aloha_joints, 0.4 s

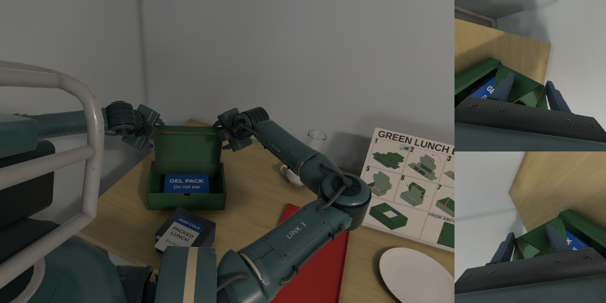R joints 107 56 -106 88 -85 41 -95, 637 -265 188, 66 33 -68, -50 -48 -72, 63. L joints 96 10 -90 81 -126 66 -39, 620 -62 189, 71 -22 -67, 56 -39 73, 64. Torso joints 376. Base. Camera -162 -225 719, 80 -6 -59, -1 -100 9
[1.675, 0.167, -1.564, 1.410, -2.196, 1.149, -0.686, 0.58, 1.870, 0.971, -1.849, 1.544, -1.488, 0.722, -1.656, 0.57, 0.376, 0.000, 0.000, 0.000]

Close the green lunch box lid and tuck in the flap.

[1.666, 0.184, -1.615, 1.591, -2.257, 1.206, -0.619, 0.44, 1.873, 1.104, -1.880, 1.772, -1.625, 0.694, -1.616, 0.44, 0.375, 0.000, 0.000, 0.000]
